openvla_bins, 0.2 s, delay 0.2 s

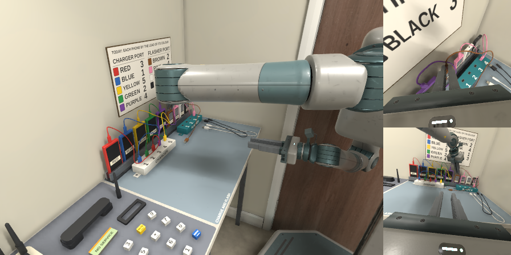R 244 62 861, -86 -13 49, 50 -41 76, 26. L -114 -113 1121, -26 38 89, 91 -20 35, 8. Base. Camera 569, -1 -89 -46

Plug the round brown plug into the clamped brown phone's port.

128 128 128 128 128 128 51 128 132 130 126 128 127 0 128 128 128
